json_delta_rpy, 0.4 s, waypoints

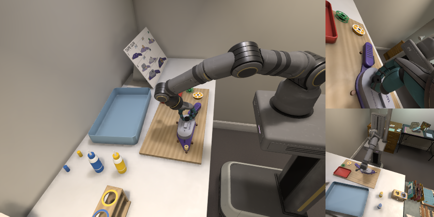R 472 31 58, 0 0 -100, -87 -50 -1, 20, tips 12 23 104, 18 55 105, 3 56 105. Base. Camera 372 649 662, 25 -72 -65, -96 -25 -9

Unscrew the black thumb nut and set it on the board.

{"arm": {"position": {"x": 0.9, "y": 1.2, "z": 0.5}, "rotation": {"roll": -0.3, "pitch": 0.4, "yaw": 59.3}, "grip": 0.05, "thumb": {"thumb_x": 1.2, "thumb_y": 13.1, "thumb_z": -4.0}, "index": {"index_x": -0.2, "index_y": -8.4, "index_z": -2.2}, "middle": {"middle_x": 0.0, "middle_y": -4.0, "middle_z": -1.0}}, "base": {"forward": 0.0, "left": -0.1, "turn_left": 0.0}}
